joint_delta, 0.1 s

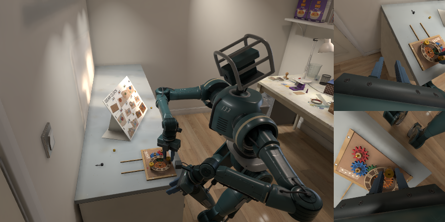R joints 86 14 -92 102 -94 88 -144, 381 16 53, 0 0 -100, -79 61 0, 32. L joints 17 84 -20 133 -109 51 18, 428 270 115, 58 -34 -74, -51 -86 0, 32. Torso joints 320. Base. Camera 595 893 836, -19 -85 -49, -98 21 2

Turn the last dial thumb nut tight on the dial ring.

R504498496498504499318500 B500500500
